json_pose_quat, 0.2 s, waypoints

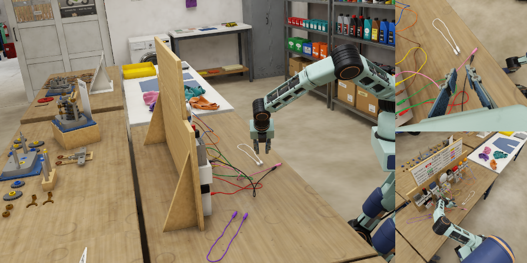R 549 -29 138, 6 -57 -82, -99 -10 -1, 28. Base. Camera 410 1639 855, 23 -91 -34, -97 -21 -10
{"arm": {"position": [0.549, -0.029, 0.138], "rotation": [0.198, 0.707, -0.641, 0.223], "gripper": 0.028}, "base": [0.000, 0.000, 0.000]}

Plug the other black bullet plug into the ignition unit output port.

{"arm": {"position": [0.538, -0.051, 0.127], "rotation": [0.216, 0.653, -0.695, 0.207]}}
